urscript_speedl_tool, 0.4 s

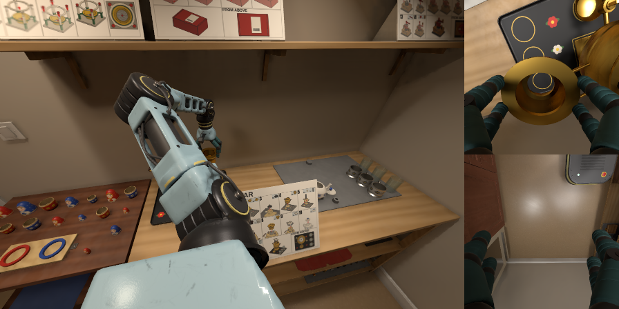R 372 250 -498, 0 100 0, -21 0 98, 112, tips 19 -66 131, 19 66 131, -19 66 131, -19 -66 131. L -114 430 615, 1 100 0, -99 0 14, 81, tips 19 47 131, 19 -49 131, -19 -50 132, -19 46 131. Base. Head 78 36. Camera 1517, 0 59 81, 100 0 0

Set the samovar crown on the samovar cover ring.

speedl(in_tool([0.001, 0.000, 0.000, 0.00, 0.00, 0.00]), a=5) # right
rq_move(0) # right
set_thumb([0.000, 0.000, 0.000]) # right
set_index([0.000, 0.000, 0.000]) # right
set_middle([0.000, 0.000, 0.000]) # right
set_ring([0.000, 0.000, 0.000]) # right
speedl(in_tool([0.020, 0.203, -0.101, 0.00, 0.00, 0.00]), a=5) # left
rq_move(104) # left
set_thumb([0.000, 0.000, 0.000]) # left
set_index([0.000, 0.000, 0.000]) # left
set_middle([0.000, 0.000, 0.000]) # left
set_ring([0.000, 0.000, 0.000]) # left
set_base([0.000, 0.000, 0.000])
set_head([0.00, 0.00])
